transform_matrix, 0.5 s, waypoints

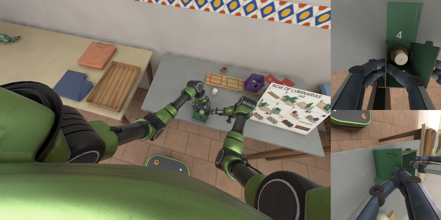R 550 -222 92, 5 70 -71, 5 71 70, 0, tips 0 26 138, 12 22 155, -12 19 155. L 556 -97 100, 0 0 -100, -13 -99 0, 0, tips 0 6 143, 12 -7 144, -12 -6 145. Base. Camera 94 16 908, 43 12 -90, 27 -96 0
right matrix: -0.998 0.046 0.047 0.550 0.066 0.709 0.703 -0.222 -0.001 0.704 -0.710 0.092; gripper: 0.000; thumb: 0.000 0.026 0.138; index: 0.012 0.022 0.155; middle: -0.012 0.019 0.155
left matrix: 0.991 -0.134 0.000 0.556 -0.134 -0.991 0.003 -0.097 -0.001 -0.003 -1.000 0.100; gripper: 0.000; thumb: 0.000 0.006 0.143; index: 0.012 -0.007 0.144; middle: -0.012 -0.006 0.145
base: 0.000 0.000 0.000

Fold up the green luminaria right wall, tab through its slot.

right matrix: -0.998 0.046 0.047 0.547 0.065 0.707 0.704 -0.267 -0.001 0.705 -0.709 0.106; thumb: 0.000 0.035 0.132; index: 0.012 0.018 0.156; middle: -0.012 0.016 0.152
left matrix: 0.991 -0.132 -0.003 0.555 -0.132 -0.991 0.002 -0.099 -0.003 -0.002 -1.000 0.099; thumb: 0.000 -0.013 0.132; index: 0.012 0.013 0.134; middle: -0.012 0.010 0.137
